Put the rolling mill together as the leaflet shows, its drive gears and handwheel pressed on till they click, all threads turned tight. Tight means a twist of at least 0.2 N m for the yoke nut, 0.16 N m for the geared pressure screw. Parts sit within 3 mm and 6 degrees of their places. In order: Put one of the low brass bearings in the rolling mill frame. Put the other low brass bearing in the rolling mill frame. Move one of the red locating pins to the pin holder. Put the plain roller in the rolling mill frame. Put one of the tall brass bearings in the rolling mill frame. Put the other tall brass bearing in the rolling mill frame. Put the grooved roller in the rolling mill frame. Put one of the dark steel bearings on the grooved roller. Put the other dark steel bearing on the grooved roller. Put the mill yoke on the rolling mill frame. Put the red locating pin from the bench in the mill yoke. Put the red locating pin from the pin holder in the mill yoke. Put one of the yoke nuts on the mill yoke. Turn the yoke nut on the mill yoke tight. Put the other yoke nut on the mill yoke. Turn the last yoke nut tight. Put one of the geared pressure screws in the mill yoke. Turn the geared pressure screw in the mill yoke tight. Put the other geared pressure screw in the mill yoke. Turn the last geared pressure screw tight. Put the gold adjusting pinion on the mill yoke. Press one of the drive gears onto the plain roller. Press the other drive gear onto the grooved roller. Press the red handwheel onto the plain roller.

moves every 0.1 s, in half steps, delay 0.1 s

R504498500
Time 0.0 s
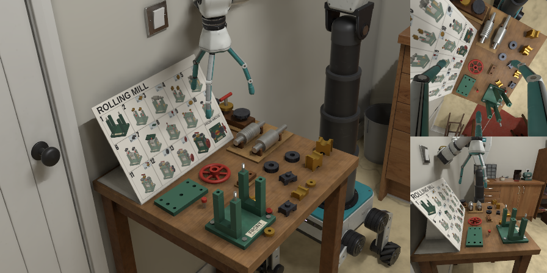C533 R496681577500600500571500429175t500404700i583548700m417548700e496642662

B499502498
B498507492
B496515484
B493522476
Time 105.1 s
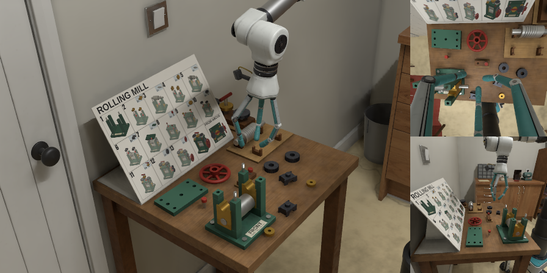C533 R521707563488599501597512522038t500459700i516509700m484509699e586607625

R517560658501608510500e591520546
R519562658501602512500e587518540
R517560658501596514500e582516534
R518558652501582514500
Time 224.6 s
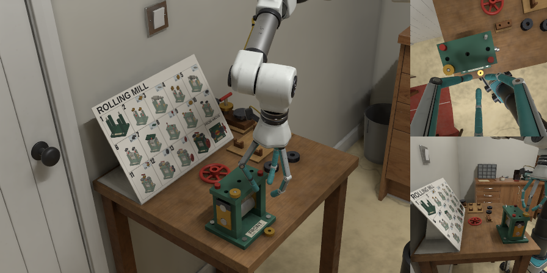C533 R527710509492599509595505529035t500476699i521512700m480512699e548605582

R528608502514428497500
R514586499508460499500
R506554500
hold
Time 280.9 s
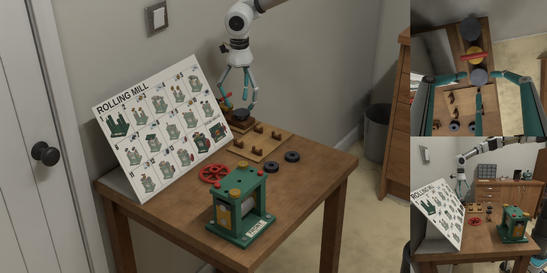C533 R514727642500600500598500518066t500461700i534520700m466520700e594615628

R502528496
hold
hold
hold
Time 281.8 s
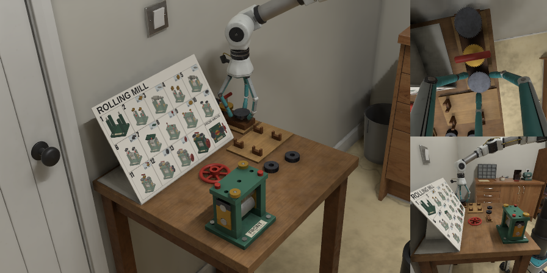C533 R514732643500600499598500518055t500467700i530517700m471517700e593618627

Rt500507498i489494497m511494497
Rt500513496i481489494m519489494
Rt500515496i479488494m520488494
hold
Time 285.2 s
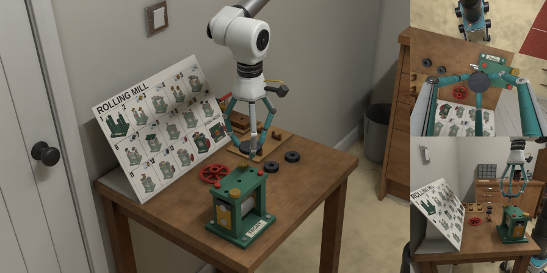C533 R516693529500600500419500441050t500470699i527516699m473516699e560596603

R503518490
Rt500513497m521489493
hold
R502500496
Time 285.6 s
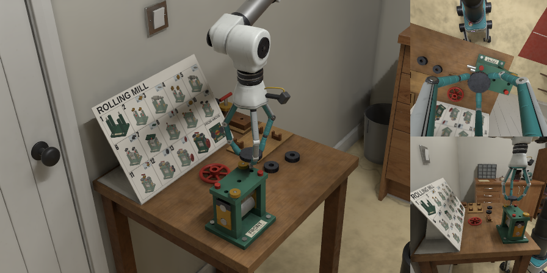C533 R516696529500600500421500439049t500470699i527516699m473516699e560598602

hold
hold
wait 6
R502498498
R502500498502500502500
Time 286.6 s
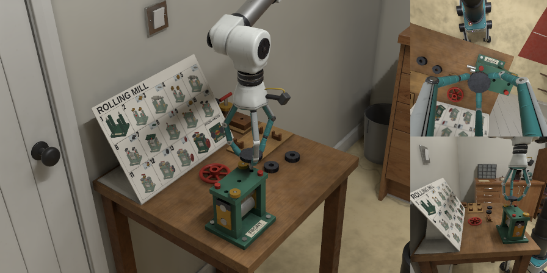C533 R516696529500600500421500439049t500470699i527516699m473516699e560598602

R502504498
R502506498
R502508498502500502500
R502510496
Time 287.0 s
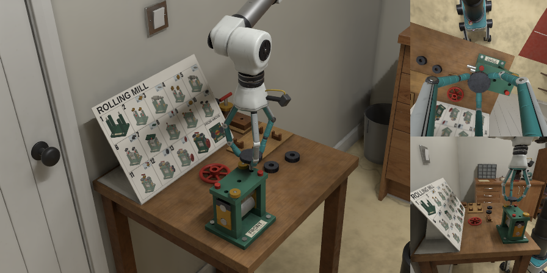C533 R516697529499600500421499439049t500470699i527516699m473516699e560599602

R502512496
R502512496
R502512498
R502512498
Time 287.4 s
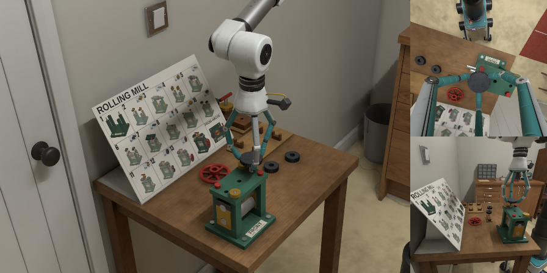C533 R516700529499600501421499439049t500470699i527516699m473516699e559600601

R502508498
hold
R502496498
hold
hold
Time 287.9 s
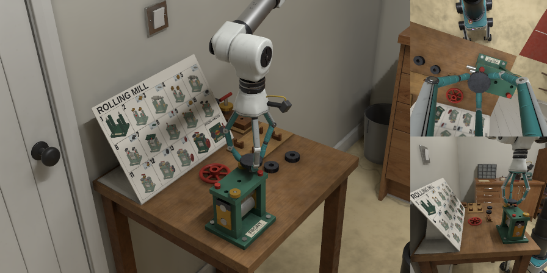C533 R516701529499600501421499439049t500470699i528516699m473516699e559600601

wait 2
Ri478490493m520488494
hold
R500498498500508500500
R500498498500522500500
R500498496500550500500
R500498496500578500500
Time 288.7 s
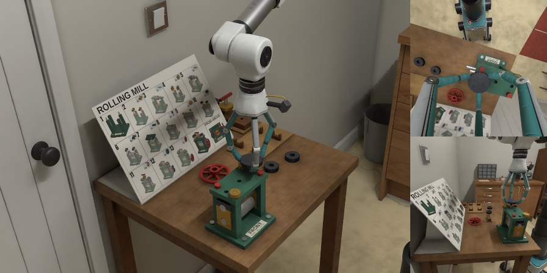C533 R516701529499600501417499444049t500470699i528516699m473516699e559600601

R500498496500610500500
R500498496500634500500
R500498496500648500500e498498498
R500498496500656500500
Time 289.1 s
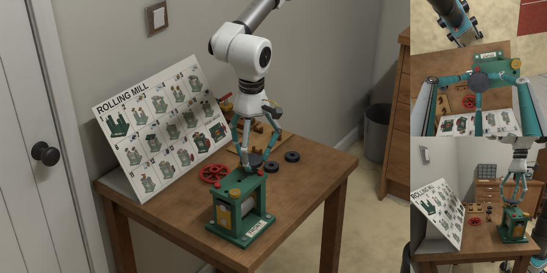C533 R516701528499600501400500499049t500470699i527516699m473516699e559601601

R498498496502660500500
R498498496502662500500
R498498496500662500500
R498498498500660502500
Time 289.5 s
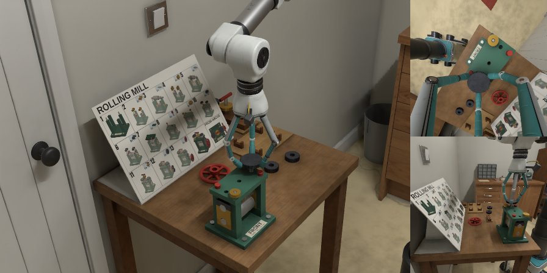C533 R516701528501600502434499575049t500470699i527516699m473515699e558601600

R498498498500660502500
R498498498502662500500e502502502
R498498498500662500500
R498498498500662500500i480489494
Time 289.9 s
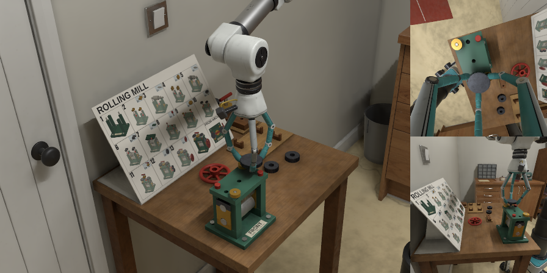C533 R516701528502600500514499599049t500470699i526516699m472516699e559602600

R500498500500662500500e507500511
R500498500502662500500
R500498500502660500500
R500496500502660500500
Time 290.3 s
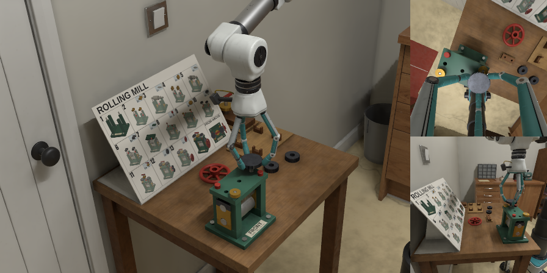C533 R516701528502600499585499553049t500470699i527516699m472516699e559602601

R500498500500660500500m522489493
R502498500500662500500e506500506
R502498500500662500500
R502498500500662500500
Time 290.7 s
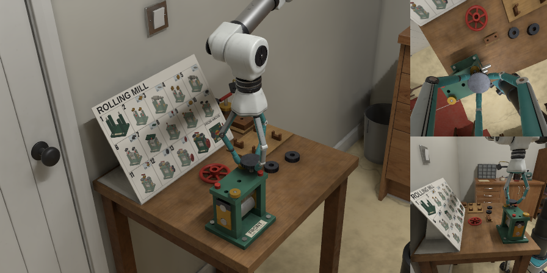C533 R515701529501600498596499470049t500470699i527516699m473517699e560602602

R502498498500662500500e502496502
R504498498500662500500
R504498498500660500500
R504496498500658500500t500512498i478489494m520487494
